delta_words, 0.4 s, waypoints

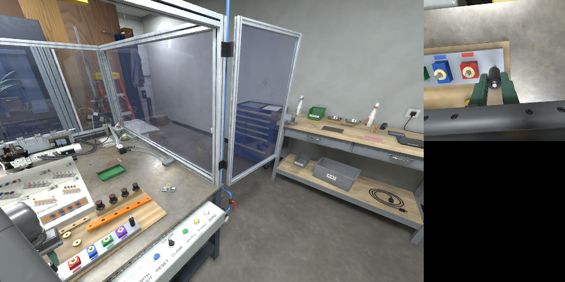R -552 614 314, 0 100 0, -67 0 -74, 19. Base. Camera 707, 0 42 91, 100 0 0

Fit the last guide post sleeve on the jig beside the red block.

R down 26 tipaway 0 close 10 B500500500
